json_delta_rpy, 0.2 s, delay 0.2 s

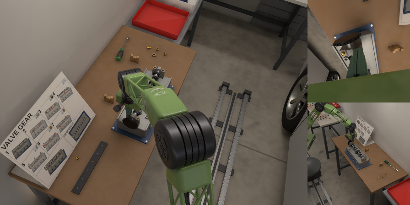R 872 -166 147, 0 0 -100, 83 56 0, 0. Base. Camera 287 197 1205, 45 -38 -81, -53 -84 11

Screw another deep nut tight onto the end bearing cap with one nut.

{"arm": {"position": {"x": -0.2, "y": 0.0, "z": -2.3}, "rotation": {"roll": 0.0, "pitch": -0.2, "yaw": 11.3}}}
